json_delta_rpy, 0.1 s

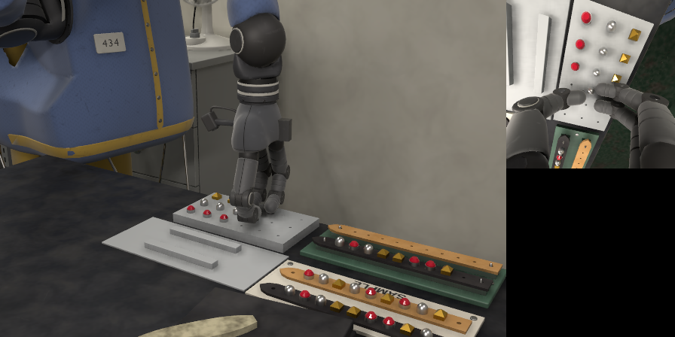R 704 -169 21, 0 -1 -100, -40 92 -1, 13, tips 0 -19 159, 15 17 160, -15 17 160. Base. Camera 1312 -801 396, -66 68 -32, 72 70 0

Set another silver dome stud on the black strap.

{"arm": {"grip": 0.04, "thumb": {"thumb_x": 0.0, "thumb_y": 2.5, "thumb_z": 0.0}, "index": {"index_x": 0.0, "index_y": -2.6, "index_z": 0.0}, "middle": {"middle_x": 0.0, "middle_y": -2.6, "middle_z": 0.0}}}
